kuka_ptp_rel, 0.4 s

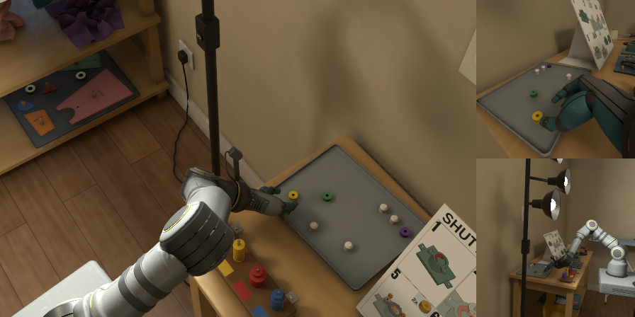R joints 21 49 46 114 62 -71 17, 565 47 48, 73 11 -67, 16 -99 0, 19, tips 13 17 104, 13 61 106, 6 36 62. Torso joints 468. Base. Camera 33 -413 1214, 37 43 -83, 76 -66 0

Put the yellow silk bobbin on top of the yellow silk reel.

PTP_REL {A1 -1.10, A2 2.32, A3 -1.11, A4 -2.68, A5 -1.00, A6 0.20, A7 -0.44}
